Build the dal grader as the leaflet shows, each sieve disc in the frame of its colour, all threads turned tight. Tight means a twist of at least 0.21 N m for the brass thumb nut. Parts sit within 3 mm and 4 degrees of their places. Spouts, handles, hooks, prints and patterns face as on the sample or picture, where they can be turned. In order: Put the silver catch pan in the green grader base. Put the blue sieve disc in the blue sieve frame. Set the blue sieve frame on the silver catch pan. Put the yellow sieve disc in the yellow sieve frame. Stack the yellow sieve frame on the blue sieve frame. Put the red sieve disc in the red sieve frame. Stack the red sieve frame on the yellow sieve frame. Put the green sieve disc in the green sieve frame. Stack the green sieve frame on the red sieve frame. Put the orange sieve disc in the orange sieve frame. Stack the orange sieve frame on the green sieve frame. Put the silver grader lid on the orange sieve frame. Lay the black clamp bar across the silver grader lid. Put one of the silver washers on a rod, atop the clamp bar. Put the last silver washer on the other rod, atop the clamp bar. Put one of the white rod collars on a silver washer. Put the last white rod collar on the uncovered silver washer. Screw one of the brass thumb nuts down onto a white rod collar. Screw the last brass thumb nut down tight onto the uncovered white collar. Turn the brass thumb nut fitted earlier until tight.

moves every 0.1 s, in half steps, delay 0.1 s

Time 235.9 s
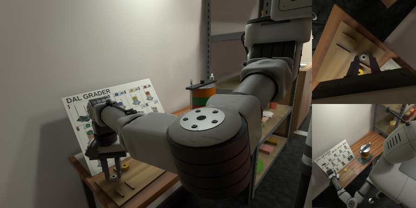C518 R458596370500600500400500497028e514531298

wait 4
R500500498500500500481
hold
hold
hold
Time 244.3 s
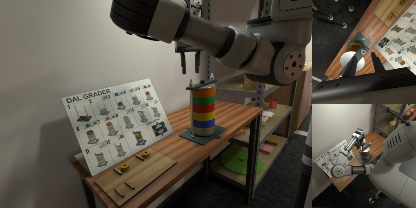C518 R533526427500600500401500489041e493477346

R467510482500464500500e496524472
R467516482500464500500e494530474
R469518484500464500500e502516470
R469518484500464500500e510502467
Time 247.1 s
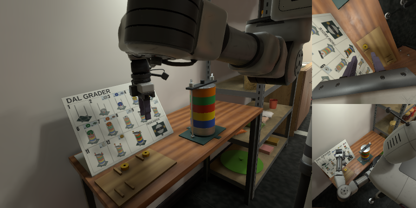C518 R485564402501600500544500410041e502493313

R483602491500484502500
R492596495500490500500
R496584496500494500500e488540507
R498566498e491528509
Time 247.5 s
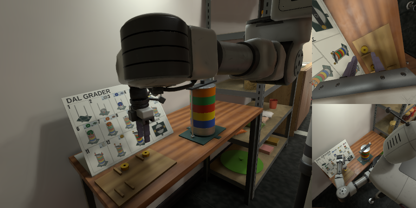C518 R483585400500600500552500415041e499503314

R498544500
R500524500
hold
hold
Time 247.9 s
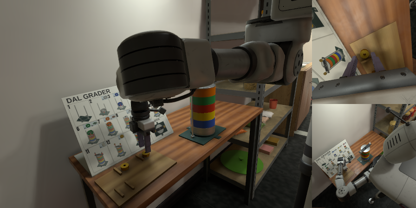C518 R483591400500600500552500415041e498506315

hold
hold
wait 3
R500506498
R500514498
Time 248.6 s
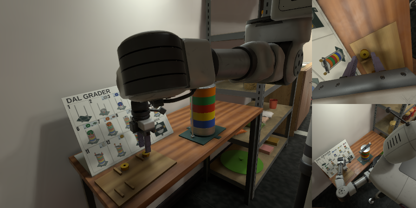C518 R483592400500600500552500415041e498506315

R500522498
R500526498
R500524498
R500518500
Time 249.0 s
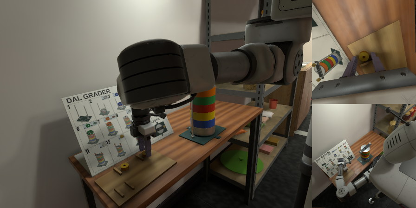C518 R483597400500600500552500415041e498509315

hold
hold
R500500500
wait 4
R500500500500500500460
R500500500500500500460
R500500500500500500460
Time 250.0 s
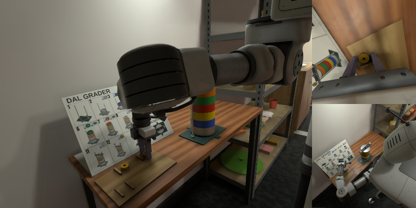C518 R483598400500600500552500415041e498510315

hold
R500500500500500500466
hold
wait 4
R500488500
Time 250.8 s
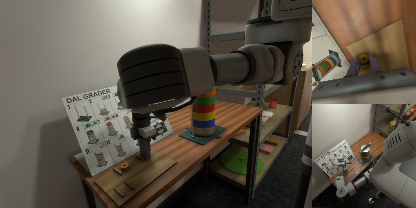C518 R483598400500600500552500415028e498510315

R500474500
R502454502e504468498
R504436506e504460502
R515422517e502456506
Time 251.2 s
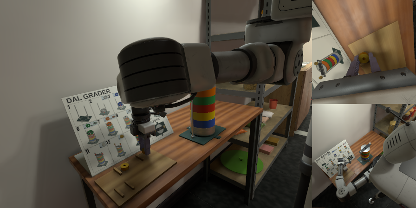C518 R483590400500600500552500415028e498504315

R526414532e497456516
R535418548500502500500e488458533
R544428559500504500500e483462541
R550438565500504500500e477470554
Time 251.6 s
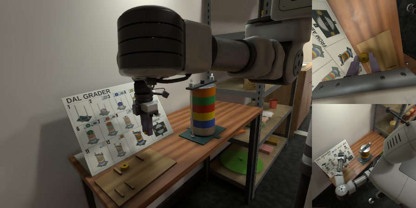C518 R489573408500600500552500414028e496495321

R555444569500504500500e476472560
R559448568502504500500e480468565
R560448566500504498500
R562448564500506498500
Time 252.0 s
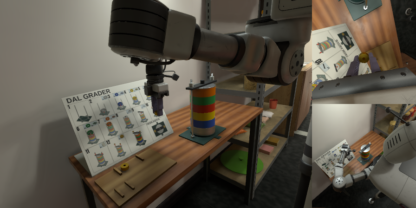C518 R501561422499600500549500413028e492488335

R566448562
R570448558502504500500e487486569
R574448553502504500500e485502571
R575448547500506500500e493490573
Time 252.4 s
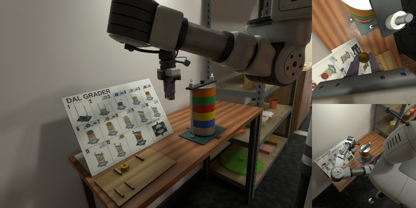C518 R516549435500600500546500411028e489485350

R577448545e503470574
R581448541500504498500e507468574
R583448537500504498500e501494578
R582450533500504500500e505494578
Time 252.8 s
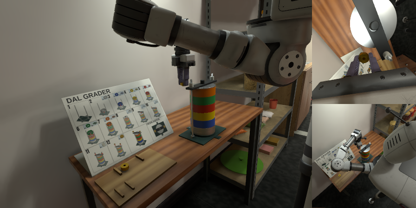C518 R533538444500600500543500410028e489481367

R584452531500506500500
R588450528
R586456526502504500500
R572474521502504498500e522490565
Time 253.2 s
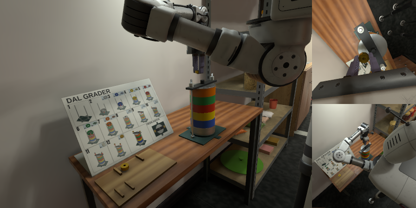C518 R552527450499600500540500408028e495474383

R555494516500504498500e510516559
R531512510e501522540
R510520503
R500516500
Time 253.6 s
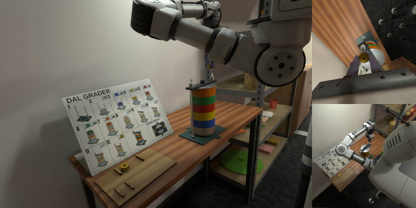C518 R562527453500600500538500407028e496477392

hold
hold
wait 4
R502500500
R504504502
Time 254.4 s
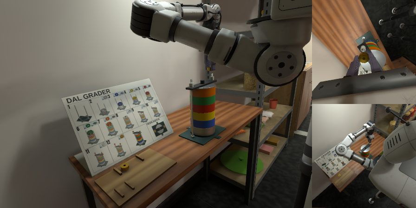C518 R561528453500600500538500407028e495477392

R506506504
R508506503
R508506503
R506506504
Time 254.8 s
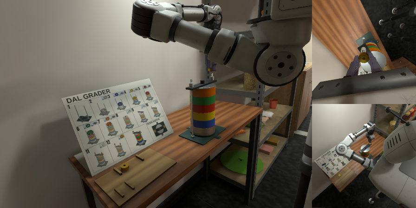C518 R563529454500600500538500407028e496478393

R504508502
R504510500
R502510500
R500508500
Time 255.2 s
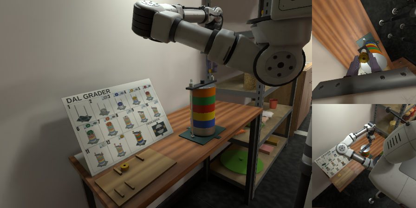C518 R564531454500600500538500407028e496478394

R500508500
R500510500
R500510500
R500508500
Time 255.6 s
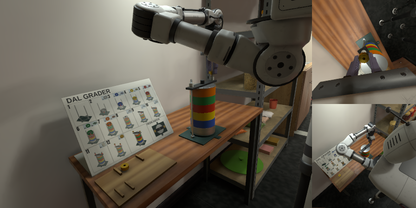C518 R564533454500600500538500407028e496479395

R500506500
hold
hold
R500502500500526500500
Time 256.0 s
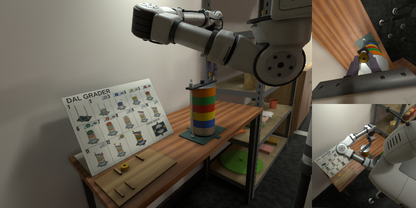C518 R564534454500600500538500407028e496479395

R500504500500556500500
R500502500500582500500
R500502500500600500500e493542516
R500502500500608500500
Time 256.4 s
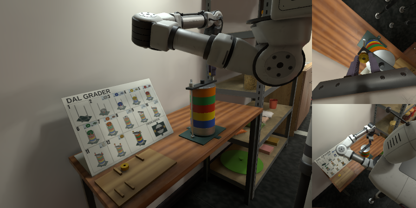C518 R564534454500600500482500402027e494487398

R500504500500608502500
R500504498500608502500e499516508
R500504498500610500500e500504502
R500504498498610500500e500496498
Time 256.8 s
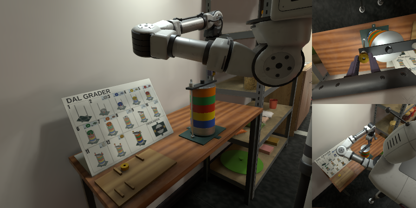C518 R564534454500600501416500445027e493492400

R500504498498608502500e500502502
R500504498500608502500e502494498
R498504498498610502500e498504500
R498504498498610502500e500496498
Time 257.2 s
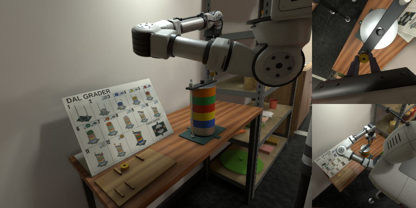C518 R564534454500600500403500523027e493492400

R498504498498608502500e500502502
R498504498498608502500e500494498
R498504498500610502500e500502500
R496504498500608502500e500494496
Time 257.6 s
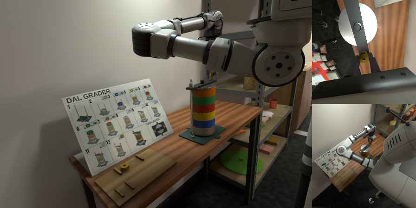C518 R564534454501600500450500586027e493492400

R496504498498608502500e500502502
R496504498500608502500e500496496
R496504500500610502500e500502500
R496504500500610502500e500502500
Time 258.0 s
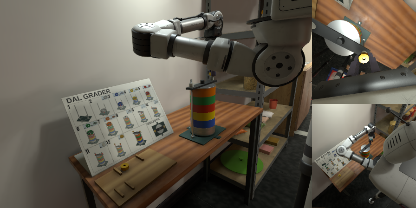C518 R564534454500600500528500596027e493492400

R496504500500608502500e500504502
R496504500500608502500e500498498
R496504500500608502500e500500500
R496504500500608502500e500498498
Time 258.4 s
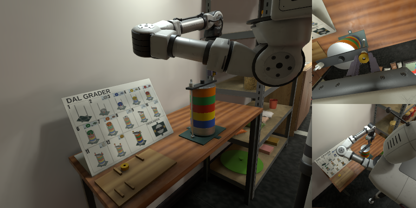C518 R564534454500600500589500546027e493492400

R496504500500608502500e500502500
R498504502500608502500e500496498
R498504502500606502500e500498500
R498504502500592502500e498510504
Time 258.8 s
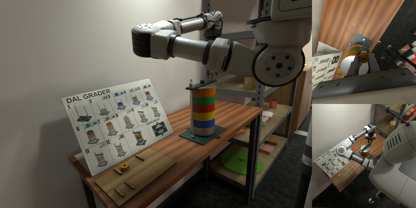C518 R564534454500600500595500468027e493492400

R498504502500570502500
R498504500500540500500
hold
hold
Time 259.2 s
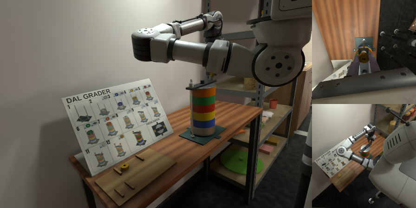C518 R564534454500600500579500439027e493496401

hold
R500500500
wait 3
R500500500500500500510
R500500500500500500509
hold
hold
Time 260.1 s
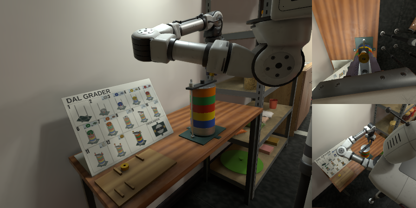C518 R564534454500600500579500439036e493496401

R500500500500490500500
R500502500500466502500
R500504502500438502500e501472490
R500502500500414500500
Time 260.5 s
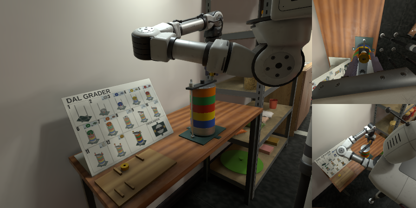C518 R564535454499600500592500460036e493493400

R498498500502400498500e505458480
R498500500502394500500e507452478
R500500500500394500500e511450481
R500500500500394500500e506480494
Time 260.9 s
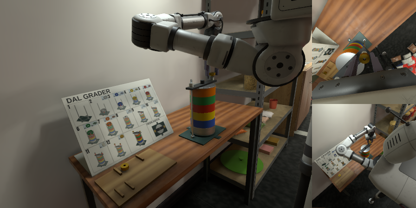C518 R564535454500600500594500535036e495483396

R500500500500394500500e500498498
R500500500502394498500e498510502
R500498500502392500500
R500500500500392500500e500498500
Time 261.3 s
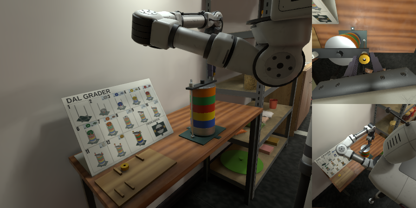C518 R564535454500600500540500592036e495482396

R500500500500394500500e500498500
R500500502500394500500e498504502
R500500500500394500500e498508504
R502500500500394500500e500502502
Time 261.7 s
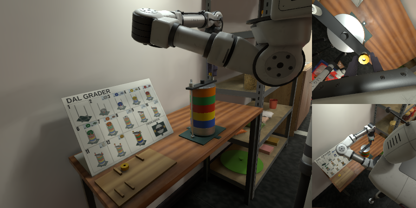C518 R564535454500600500462500593036e495483396

R500500500500394500500e500498498
R500500500502392500500e500496496
R500500500502392500500e500498498
R500500500500394500500e500498500
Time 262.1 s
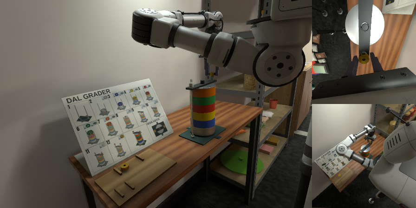C518 R564535454500600500407499537036e495482396

R500500500500394498500e498510504
R500500500500394500500
R500500500500394500500e500502502
R500500500500392500500
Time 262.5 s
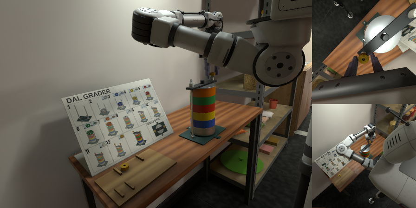C518 R564535454499600500409499460036e495482396

R500502500502392498500e500504500
R500500500502394500500e498504500
R500500500500394500500e498508504
R500500500500394500500
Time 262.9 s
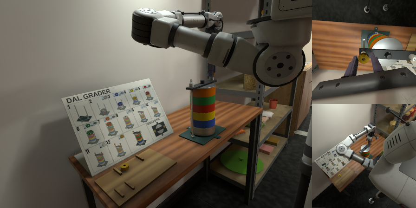C518 R564535454500600500466500406036e495483396

R500500500500400500500
R500500500500416500500e500494496
R500500500502440500500e496512502
R500500500502470500500
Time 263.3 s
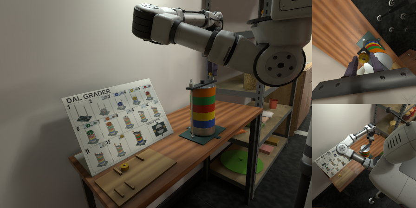C518 R564535454500600500527500404036e495481395

R500500500500492500500
hold
hold
R498500500500500500464
hold
